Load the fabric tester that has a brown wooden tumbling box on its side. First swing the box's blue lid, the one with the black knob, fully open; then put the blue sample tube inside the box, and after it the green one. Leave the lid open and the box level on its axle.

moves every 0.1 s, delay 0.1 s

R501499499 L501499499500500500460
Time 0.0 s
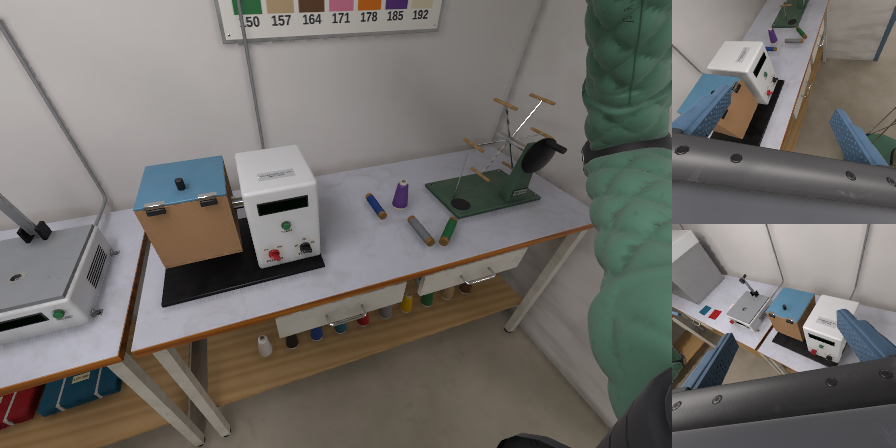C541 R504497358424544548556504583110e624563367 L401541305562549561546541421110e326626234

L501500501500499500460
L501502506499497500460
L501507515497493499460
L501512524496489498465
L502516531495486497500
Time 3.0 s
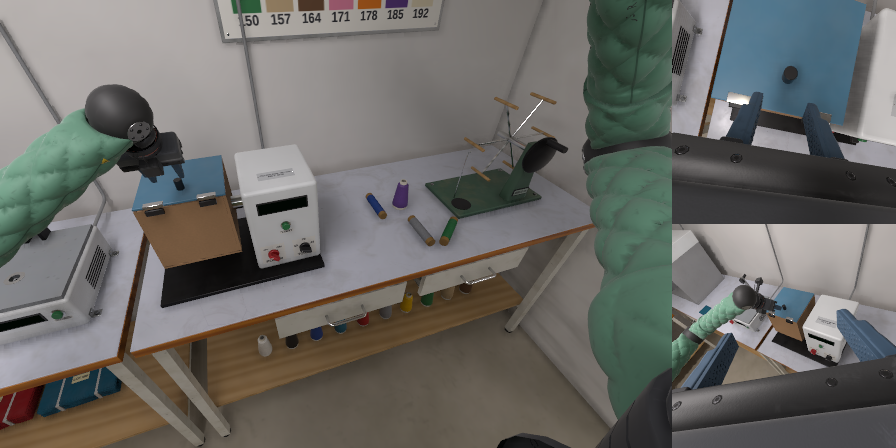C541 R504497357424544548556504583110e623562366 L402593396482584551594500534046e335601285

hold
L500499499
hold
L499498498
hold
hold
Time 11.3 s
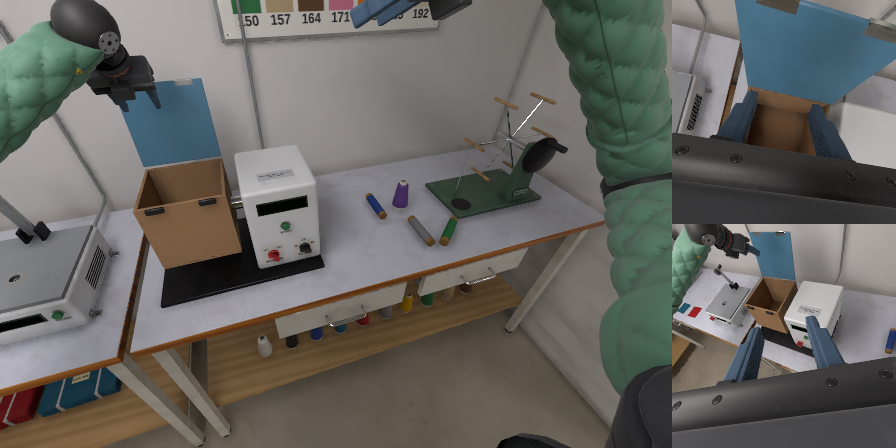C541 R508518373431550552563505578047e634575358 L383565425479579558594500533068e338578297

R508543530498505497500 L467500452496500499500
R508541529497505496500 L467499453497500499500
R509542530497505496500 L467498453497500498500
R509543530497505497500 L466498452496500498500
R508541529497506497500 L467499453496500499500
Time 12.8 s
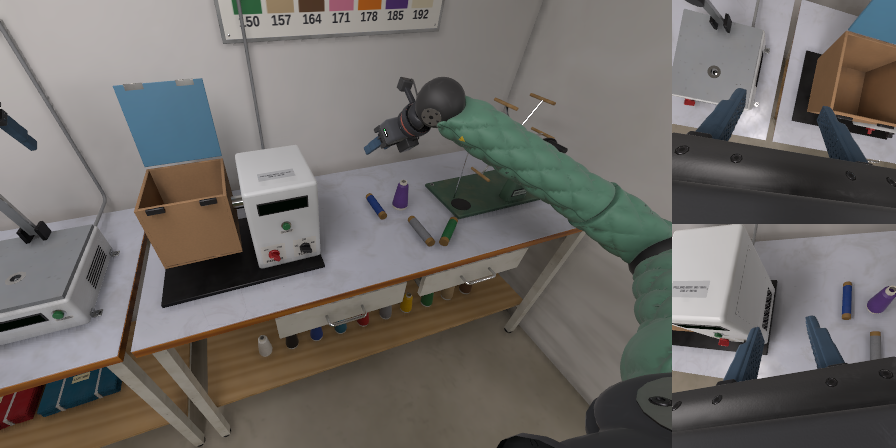C541 R523589424457570557582503557047e648601338 L348565374483586547594500533080e311578247

R509540528497505497500
R509542529497505497500
R509543530497506496500
R509541529498505496500
R510541530498505497500
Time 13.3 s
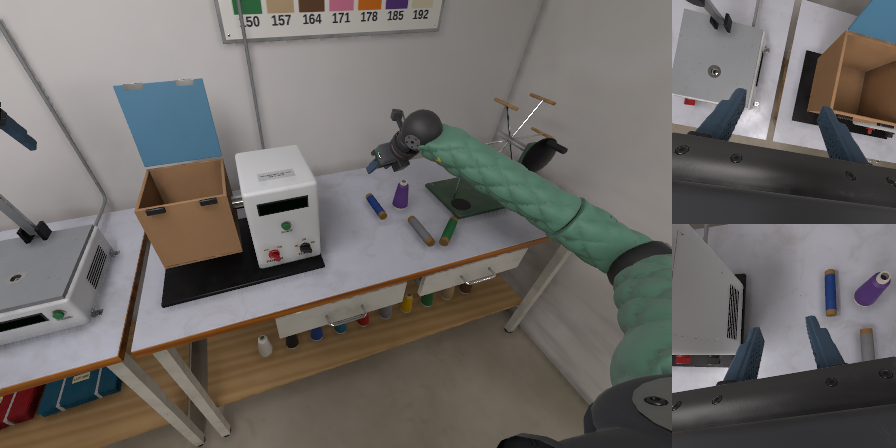C541 R528615442469577556588500548047e643608339 L348565374483586547594500533080e311578247

R509542530497505497500
R509541529497505497500
R509540528498506497500
R509541529498506496500
R509540530498505496500
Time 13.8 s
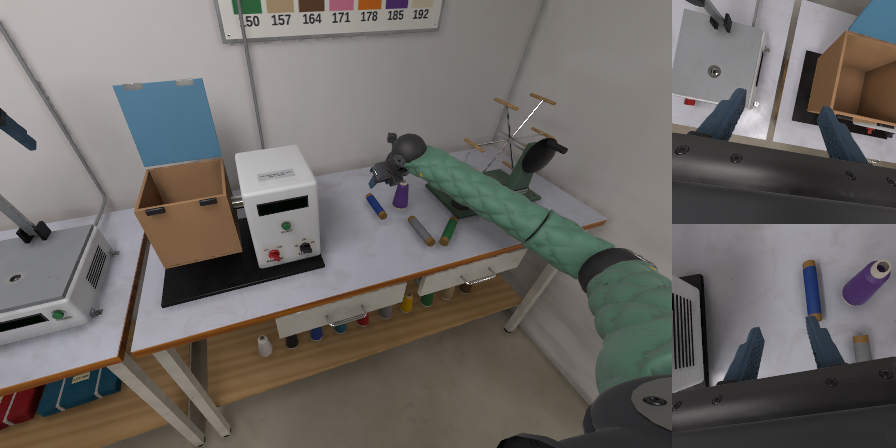C541 R533640459479581554592497539047e635616341 L348565374483586547594500533080e311578246

R509540530498505497500
R508537527498505497500
R507532523498504497500
R505522517499503498500
R503512509499502499500
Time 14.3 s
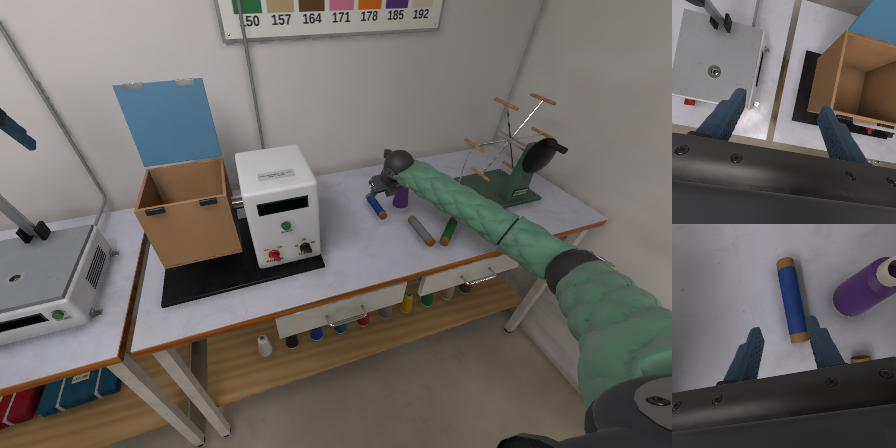C541 R537661474488585552594493532047e624622346 L348565373483586547594500533080e311578246

R502503503
hold
hold
hold
R500499500
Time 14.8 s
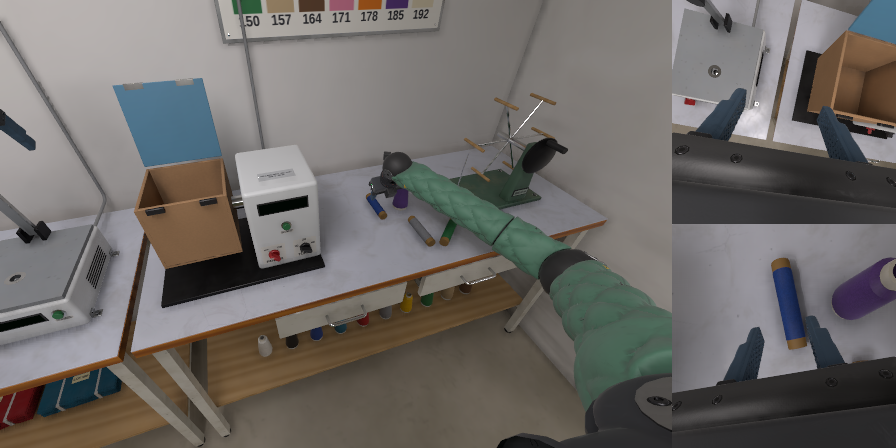C541 R538663476490585551595493531047e622623347 L348565373483586547594500533080e311578246

hold
hold
L502498500
hold
hold
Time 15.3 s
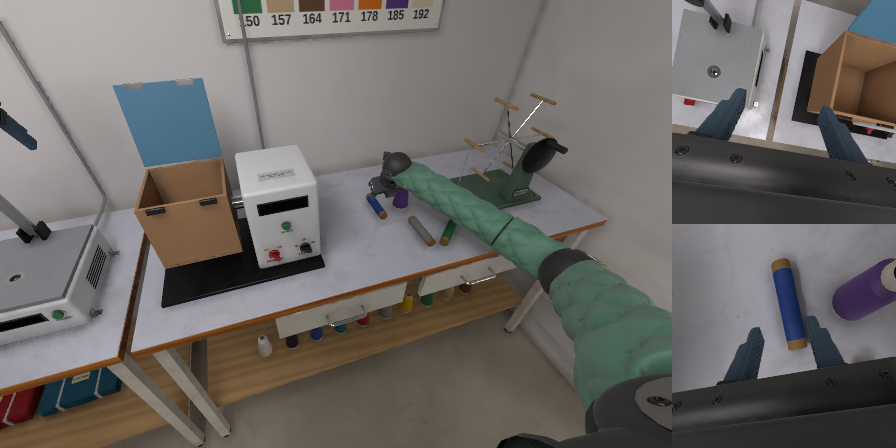C541 R538663476490585551595493531047e621623347 L349565374484586547594500533080e311578246

hold
R501503500
R502509503
R503518506500499500500
R503525509 L501499499
R502525510500499500500
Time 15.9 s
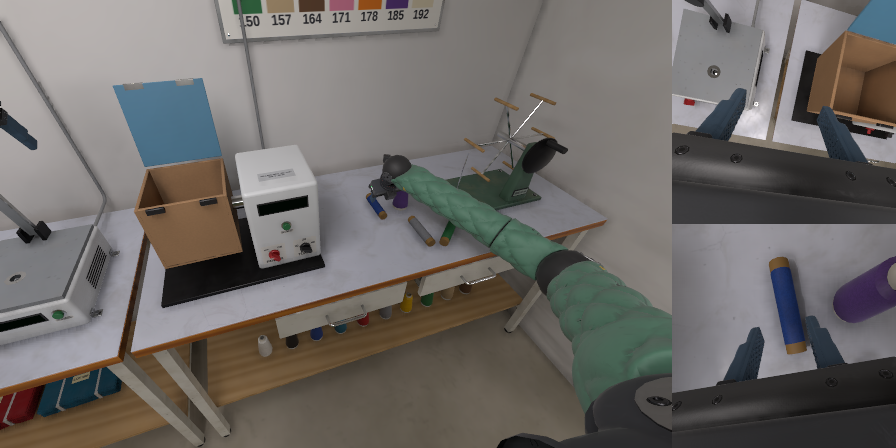C541 R539668478489585551595493532047e620624347 L349565374483586547594500533080e311578247

R501521510
R499519510
R499517510501500500500
R499513508
R499508505
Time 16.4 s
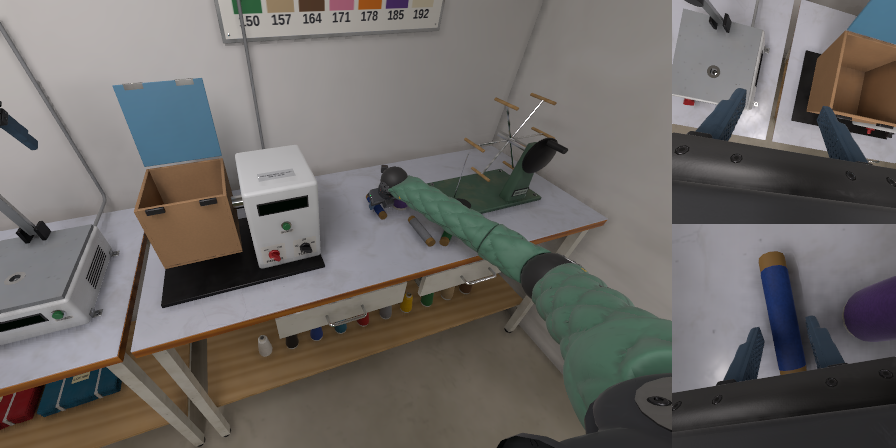C541 R539681484489585551594493533047e613628349 L349565374483586547594500533080e311578246

R500504502
hold
hold
R500499499500500500475
hold
hold
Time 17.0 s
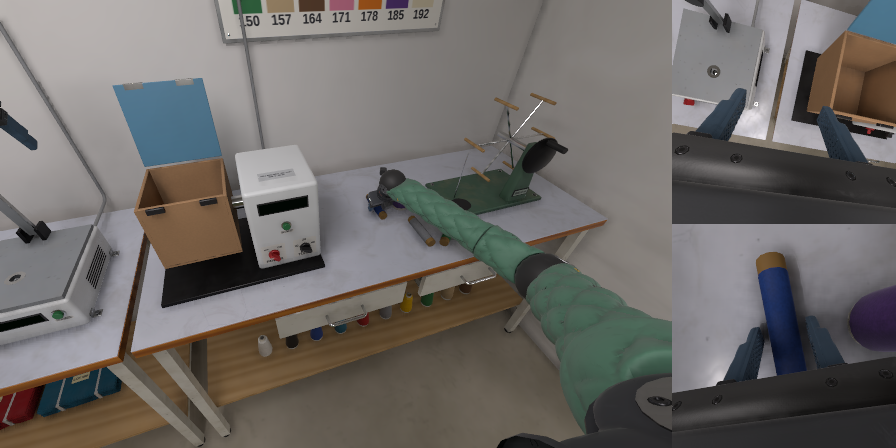C541 R538684486489585551594493533047e611629350 L349565374483586547594500533080e311578246

hold
hold
R501498499
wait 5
R501497498
R501496498
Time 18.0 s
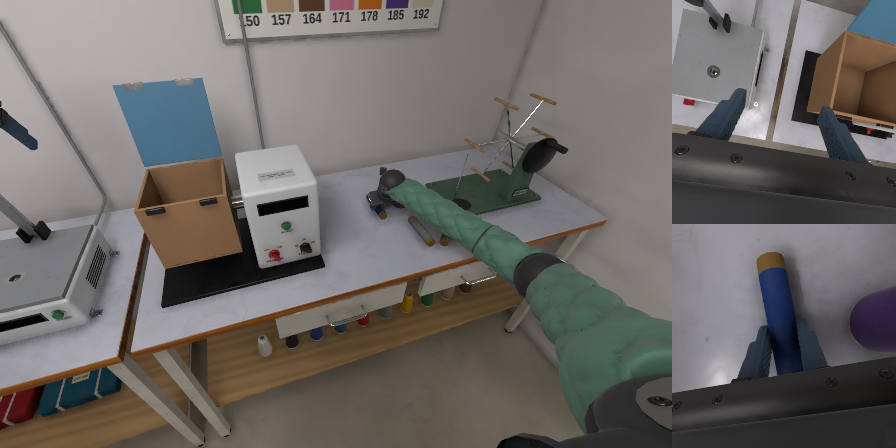C541 R538684486489585551594493533028e611629349 L349565374483586547594500533080e311578246

hold
hold
hold
R501492497
R501483495
R502470491
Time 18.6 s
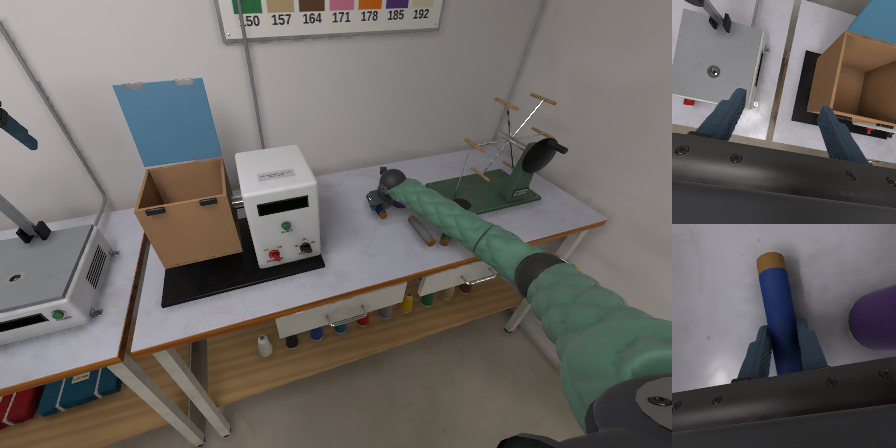C541 R538682485489585551594493533028e612628349 L349565374483586547594500533080e311578246

R499459487
R492452485
R484451485499500500500
R475452485
R469455485498500501500
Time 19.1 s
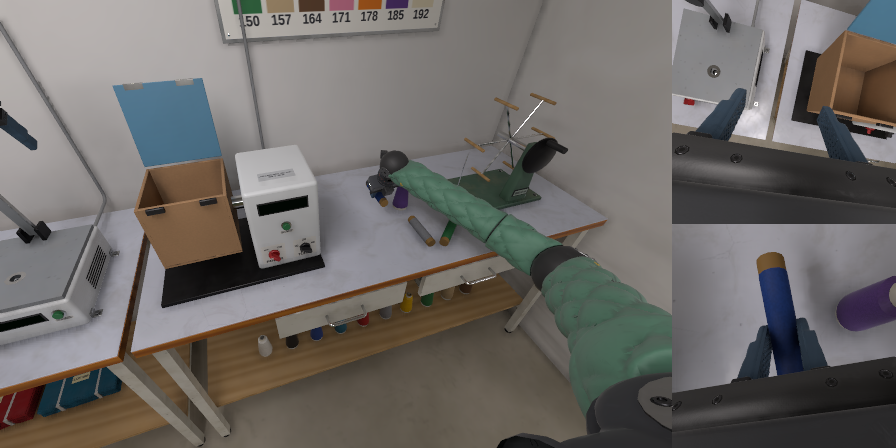C541 R535661479489585551594493532028e618622350 L349565374483586547594500533080e311578247

R466456484 L500499499
R466455485
R467456484499499500500
R468457484498499500500
R467456484498500501500
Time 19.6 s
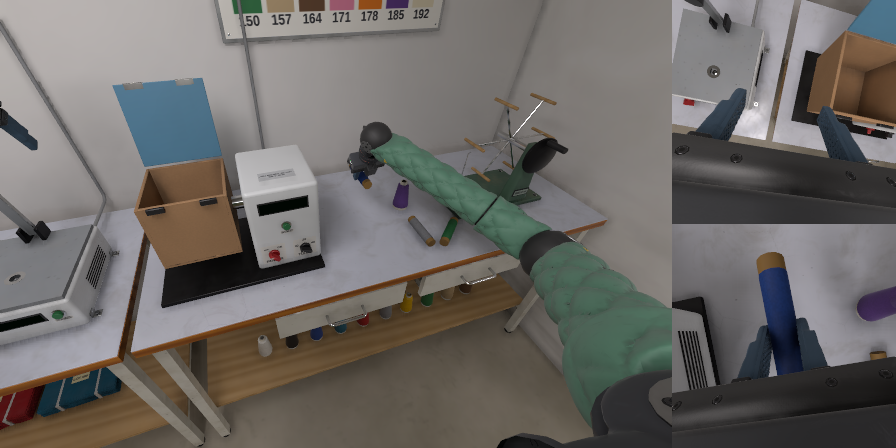C541 R519640472488586550594494533028e612617356 L349565374484586547594500533080e311578246

R468457485 L501498499
R468457485499500500500
R468457485
R467458484499500501500
R465461484
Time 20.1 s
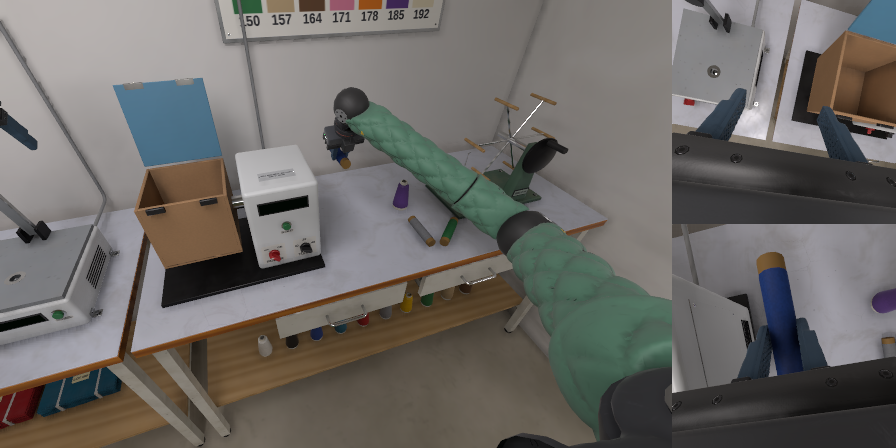C541 R499614463488587547594495533028e600610365 L349565374483586547594500533080e312578246

R463463483499500501500
R461466482498500500500
R458471480e456491515
R456476479499499501500e461486514
R453482478499499501500e465480514 L502498499
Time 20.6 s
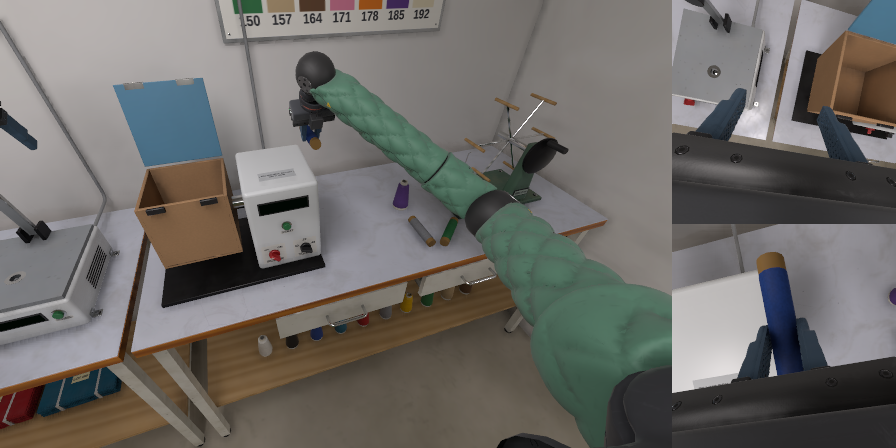C541 R477595453487588545594497533028e583604374 L349565374484586547594500533080e312578246

R454487478499500501500e462485511
R453494477498500501500e462487509
R450498476e463483509
R450499477499500501500
R452501478497500500500
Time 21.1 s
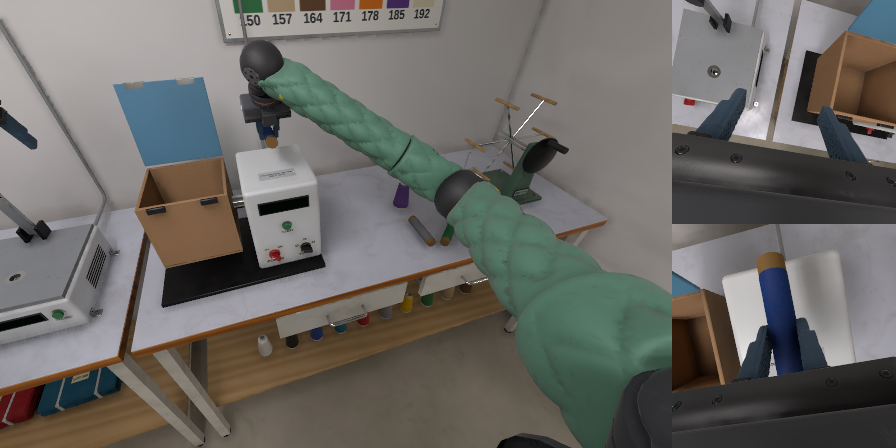C541 R450590441486589543594499534028e566594379 L349565374484586547594500533080e312578247

R451502477495500499500e452488503
R451501477493500498500e453480503
R452501477490500497500e446483500
R451502476488500497500e442481498
R451502476486500496500e444466498
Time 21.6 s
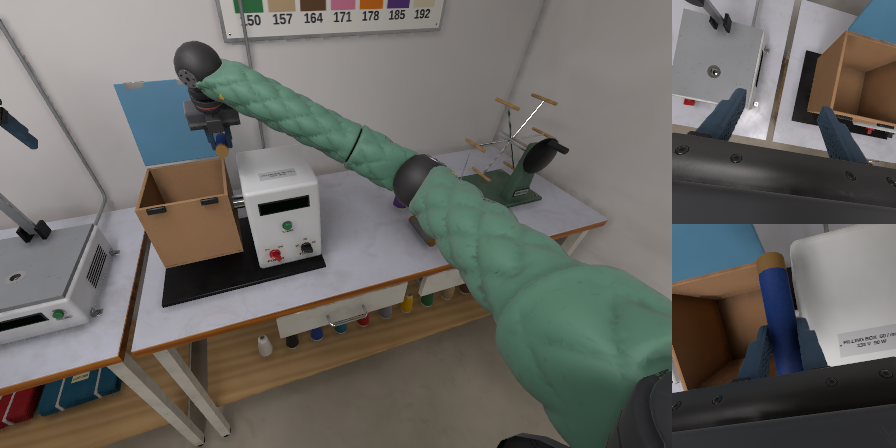C541 R422592429489594532594499534028e542587381 L350565374484586547594500533080e312578247

R452502477485500495500e442462495
R455501478485500495500e443463491
R462501481487500496500e446476487
R472498486491500498500e456481488
R484500491494500499500e470484491
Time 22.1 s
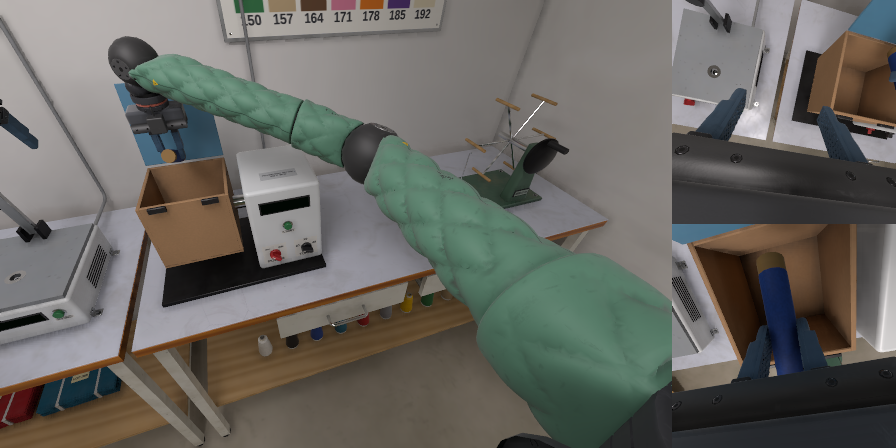C541 R396594418499600505594499533028e516569378 L350565374484586547594500533080e313577247

R495497496e482489494
hold
hold
hold
hold
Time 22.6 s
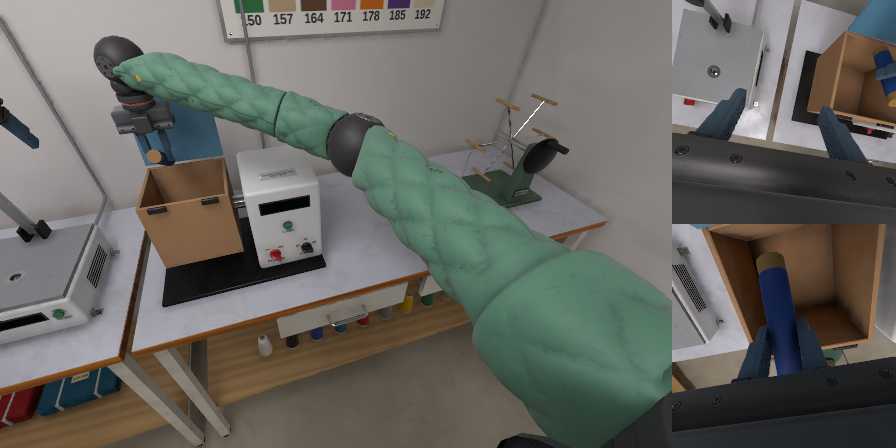C541 R392594415500600500594500533028e511565377 L350565374483586547594500533080e313577247

R500499498e491488497
Re494474499 Le503505507
R503496500e494469499 Le503507507
Re494470497
R502496499e490470495 Le502503504
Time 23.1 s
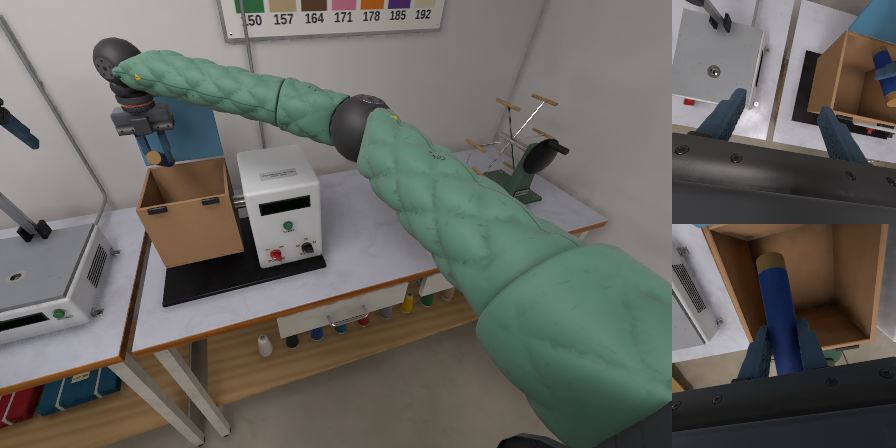C541 R391595415500600500594500533028e513555378 L350565374484586547594500533080e314578248

Re488473495
Re488471493
Re486474492
Re484477491
R502497500
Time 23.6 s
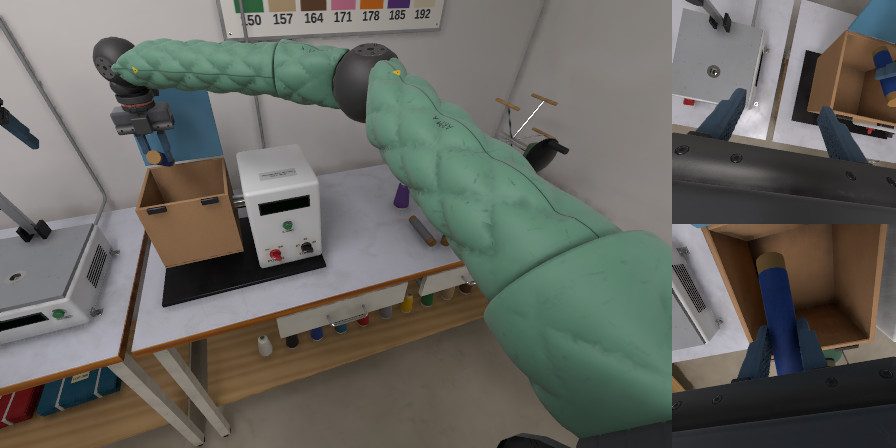C541 R391595415500600500594500533028e514536377 L350565374484586547594500533080e313578247

Re487500495
hold
hold
hold
R501504498
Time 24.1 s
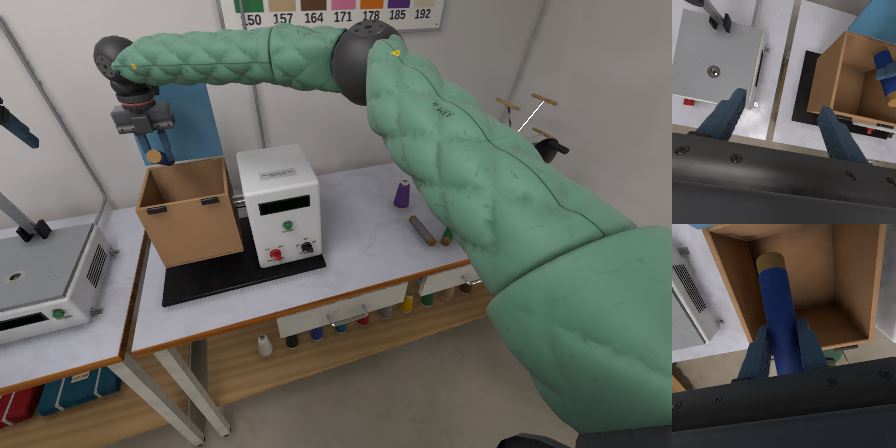C541 R391594415500600500594500533028e514530375 L350565374484586547594500533080e313578248

R501511498
R502524499500501500500
R502535499
R502544499
R502548499
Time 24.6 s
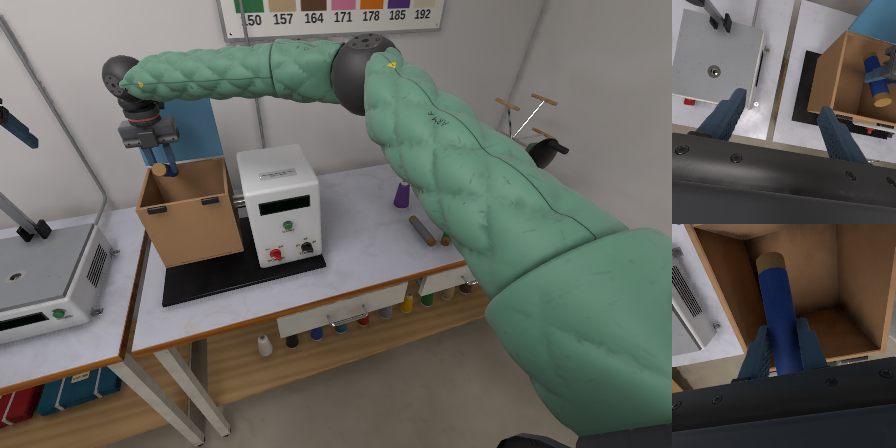C541 R391605415500600500595500533028e513536377 L350565374484586547594500533080e313578248

R502551499
R502550499
R502549499501500500500
R502548499
R502540499
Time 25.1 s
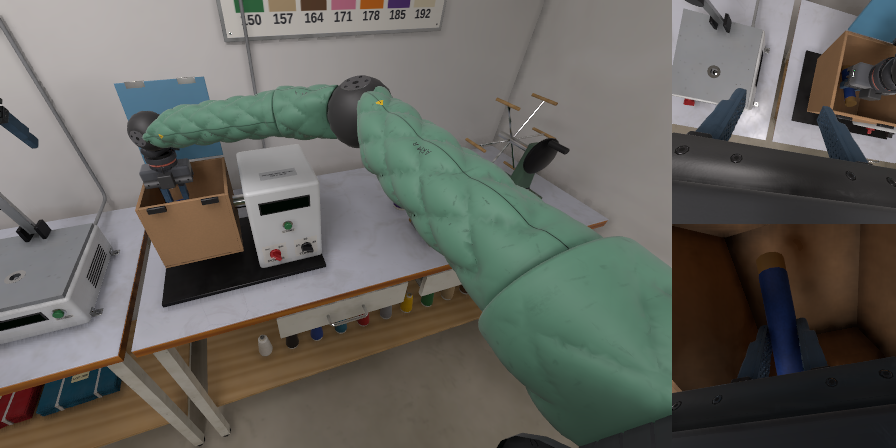C541 R392633415500600500595500532028e511551377 L350565374484586547594500533080e313578247

R502532498
R502523498
R503518498
R502515497
R502514497
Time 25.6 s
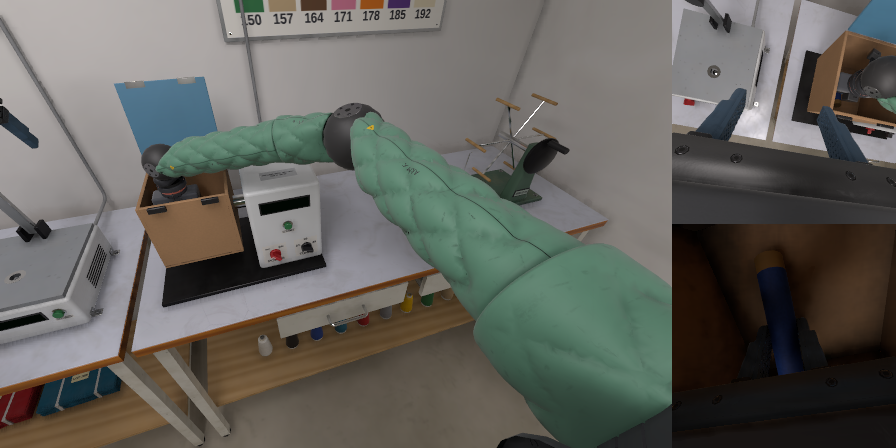C541 R392651415500600501595500533028e510561377 L350565374484586547594500533080e313578248

R502514498
R502512498499500500514
R502507498
hold
hold
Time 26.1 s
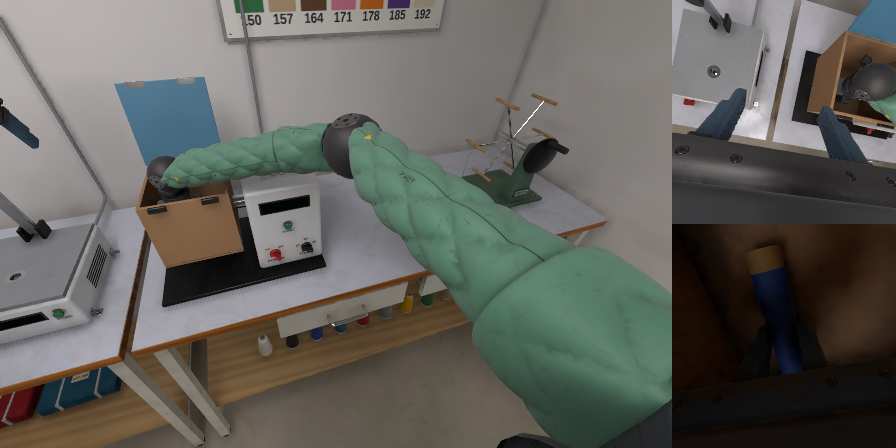C541 R392658414500600500595500532033e509565376 L350565374484586547594500533080e313578248

R501497499
hold
hold
hold
R501492499
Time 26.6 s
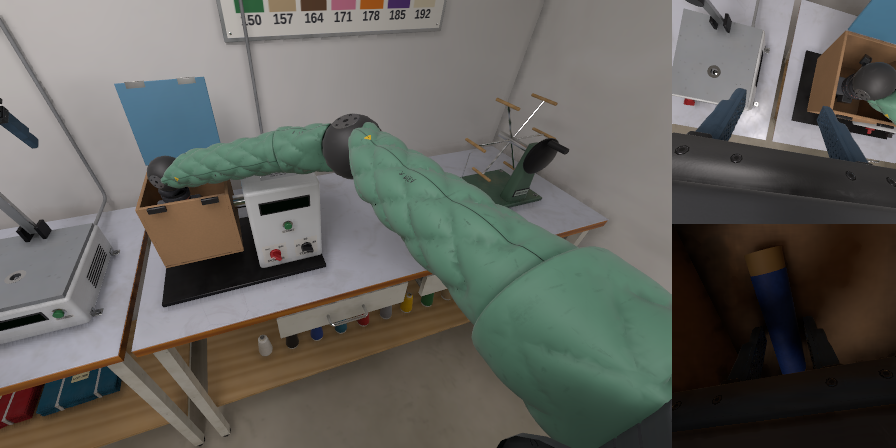C541 R392658414500600500595500532042e509565376 L350565374484586548594500533080e313578248

R501483499
R502470499
R502460498
R502450499
R502446499
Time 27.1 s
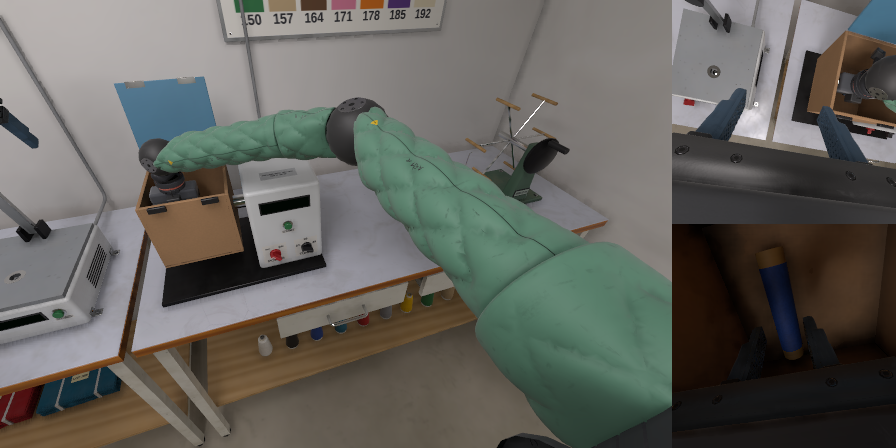C541 R392643414500600500595500532042e511558377 L350565374484586547594500533080e313578247

R501444500
R501446499
R502446499e490477495
R505445500501500500506
R515449501504502501500
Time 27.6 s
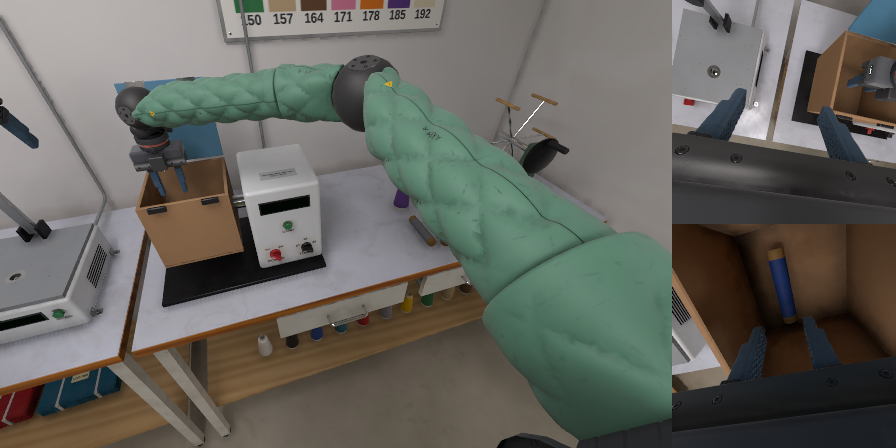C541 R392614414500600500595500532042e514542377 L350565374484586547594500533080e313578247

R528457504508503502500
R541470507512504503500
R550485508514505503500
R554491509515506504500
R554493509515506504500
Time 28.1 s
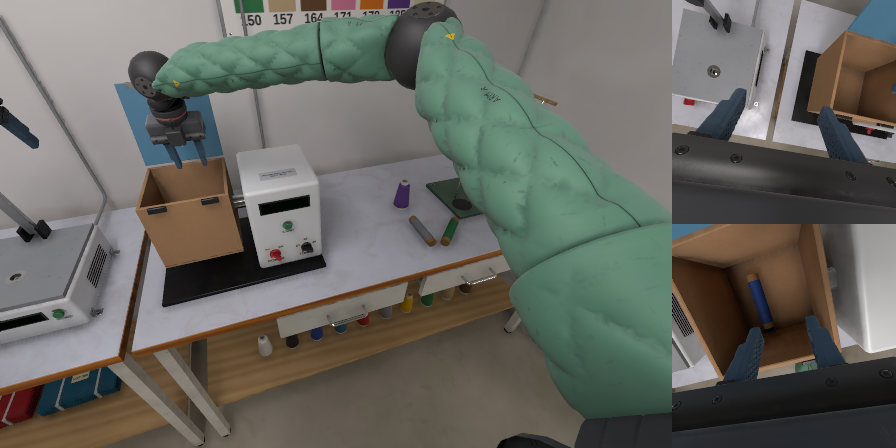C541 R411598418496598521597499525048e534525380 L350565374483586548594500533080e313578248

R554494508513506503500
R554495508511506502500
R554495507509506502500e540494498
R555496506506506502500e539497497
R554495506503506501500e539500496 L502498499
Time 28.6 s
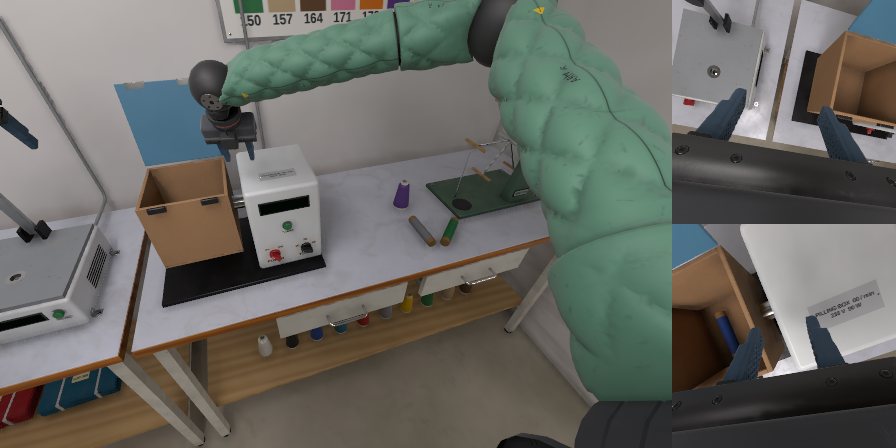C541 R440595422494590543599500514048e564517379 L350565374484586548594500533080e313578247

R555496506501506500500e539503495
R556496506501506500500e539504494
R557499505501506500500e540506493
R555501504500506500500e538507492
R554504505500506500500e535510492
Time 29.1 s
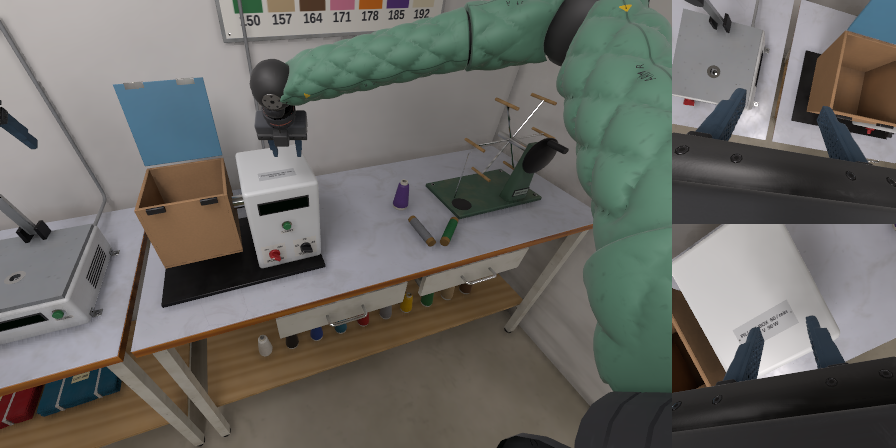C541 R470595426498589546600501503048e590516374 L349565374484586547594500533080e312578247

R555508505501506500500e536512491
R553512505501506501500e535513490
R553516505500506501500e532515490
R552519505500507500500e531517490
R550521505501507500500e529518490
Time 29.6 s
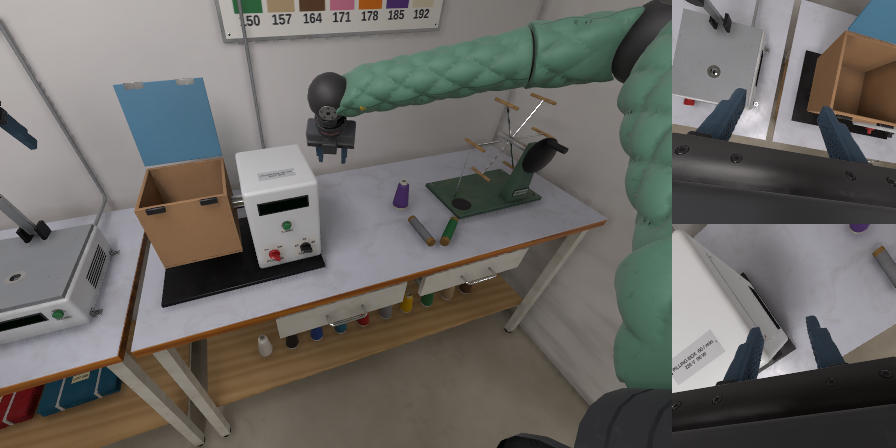C541 R499601429502589546600502491048e613521367 L349565374484586548594500533080e312578247

R548524504500506500500e526517490
R549527504500506500500e525519490
R547528504501506500500e523519490
R546528504501506501500e522519489
R546528504501506501500e521521489
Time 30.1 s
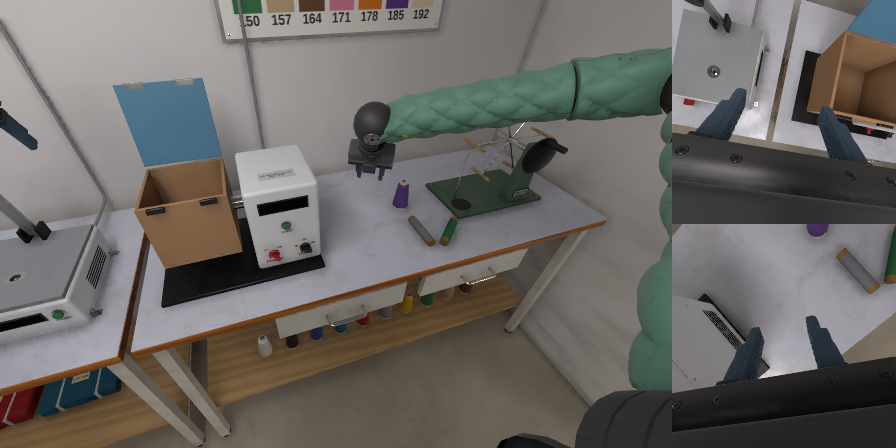C541 R524616432507588547598503479048e631530359 L349565374483586547594500533080e311578247

R545528504501506500500e520519489
R546528504501506500500e516517490
R546528503500506500500e516516489
R545528503500505501500e518523487
R545528504501505501500e517528487
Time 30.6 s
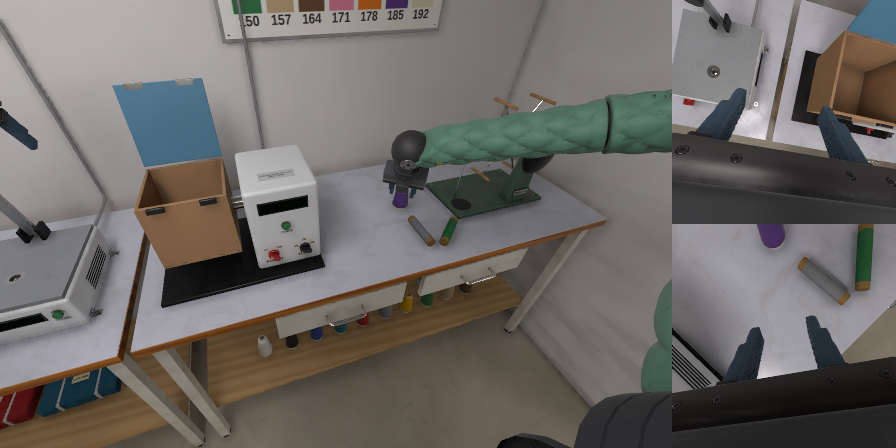C541 R549633435511588546595504469048e645540350 L349565374483586547594500533080e311578247

R546528504501506500500
R544527503501506500500
R544528504501506500500
R544528504501506501500e509510491
R544527503501506501500e505508494
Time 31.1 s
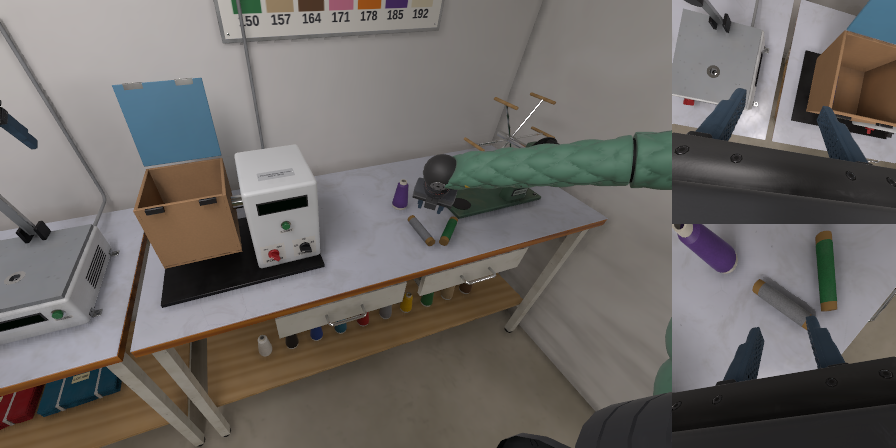C541 R574650438516587546591506458048e656551340 L349565374483586547594500533080e311578248

R541524502501505500500
R536521503501504500500
R526515502501504500500
R514509500e499510502 Le502502505
R506502499e498510502
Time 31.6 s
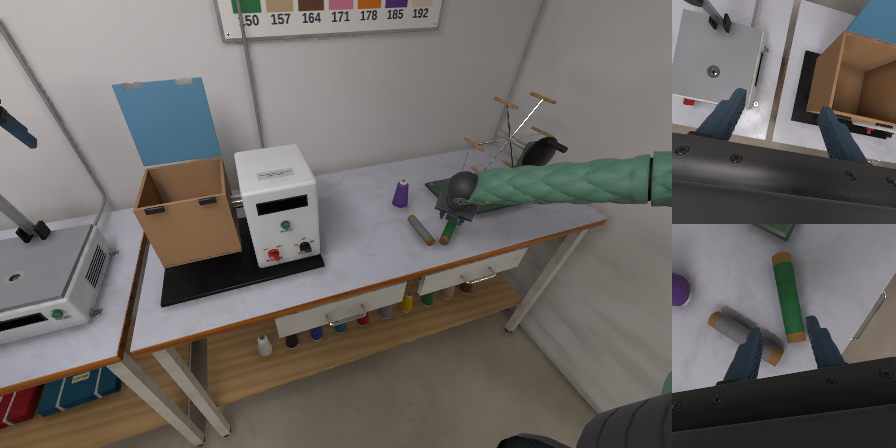C541 R593661440519587546587507451048e661555333 L348564374483586547594500533080e311578248

Re496504505
hold
hold
hold
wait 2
R498498498
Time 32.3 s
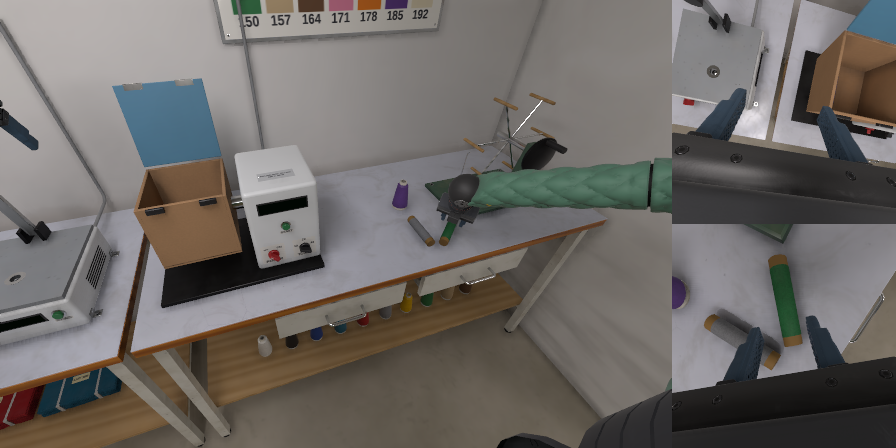C541 R594663440519587546587507451048e662558332 L349565374483586547594500533080e311579248

hold
hold
hold
R500503501
R502509503
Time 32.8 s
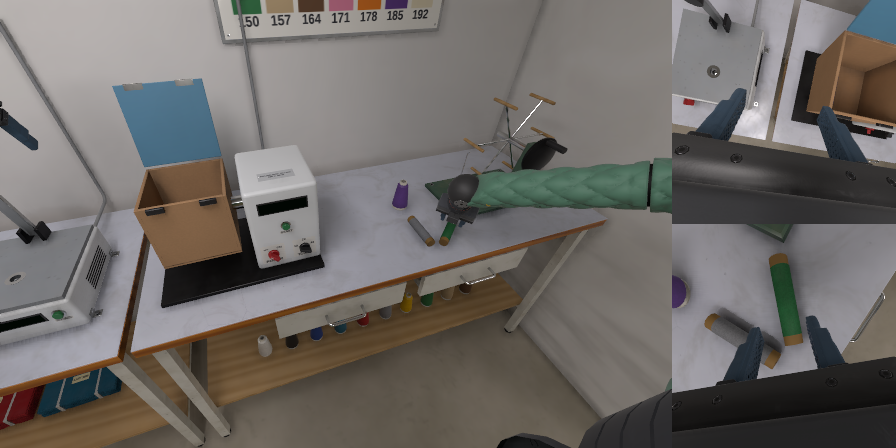C541 R594663440519587546587507451048e662558332 L348565374483586547594500533080e311579247

R504517506
R505524509499501501500
R504525510
R504522509500500500500e483505520
R504520508
